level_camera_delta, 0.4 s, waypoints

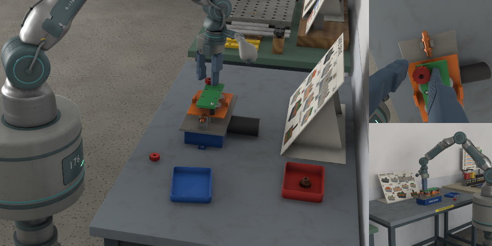R 108 798 1825, 0 100 0, 75 0 -66, 40. Base. Camera 941, 1 46 89, 100 -2 0

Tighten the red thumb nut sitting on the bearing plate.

R505500513500394500500 B500499500
